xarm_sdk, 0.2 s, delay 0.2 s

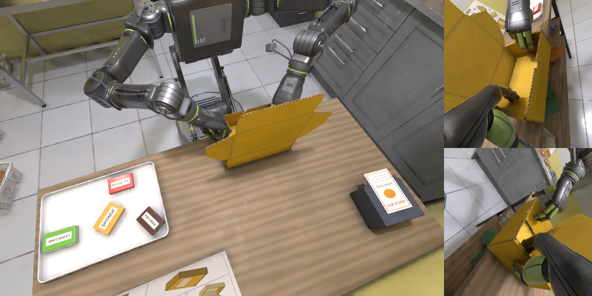R 522 -139 865, 33 -1 -94, -2 100 -2, 3, tips 16 47 122, 23 65 125, 6 65 122, -10 44 56, -22 42 51. L 498 104 880, 3 11 -99, -64 77 7, 91, tips 15 6 124, 24 -99 126, 6 -103 125, -9 -40 66, -22 -39 60. Base. Camera 840 -239 1447, -43 17 -89, 35 94 1
right.set_servo_cartesian([522.3, -138.7, 865.4, -178.8, 19.2, -178.4])
right.set_gripper_position(28)
right.move_thumb(15.9, 46.6, 121.9)
right.move_index(23.3, 65.0, 124.7)
right.move_middle(5.6, 64.5, 122.5)
right.move_ring(-9.8, 43.6, 56.0)
right.move_little(-22.2, 42.3, 50.5)
left.set_servo_cartesian([498.4, 103.6, 880.5, 176.2, 5.1, -140.6])
left.set_gripper_position(810)
left.move_thumb(14.6, 5.5, 124.5)
left.move_index(23.6, -99.0, 125.5)
left.move_middle(6.5, -102.9, 125.0)
left.move_ring(-9.5, -40.4, 65.7)
left.move_little(-21.7, -39.1, 59.6)
base.move(0.0, 0.0, 0.0)

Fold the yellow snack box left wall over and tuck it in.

right.set_servo_cartesian([521.4, -140.2, 852.7, -177.8, 18.4, -177.9])
right.set_gripper_position(0)
right.move_thumb(20.3, 77.6, 103.0)
right.move_index(21.3, 46.9, 118.6)
right.move_middle(5.5, 54.2, 118.6)
right.move_ring(-9.9, 43.5, 56.0)
right.move_little(-21.9, 42.3, 50.5)
left.set_servo_cartesian([499.1, 107.4, 877.0, 175.8, 6.1, -143.9])
left.set_gripper_position(781)
left.move_thumb(14.7, 4.7, 124.5)
left.move_index(23.6, -98.7, 125.6)
left.move_middle(5.5, -96.4, 126.0)
left.move_ring(-9.5, -40.6, 65.5)
left.move_little(-21.4, -39.2, 58.9)
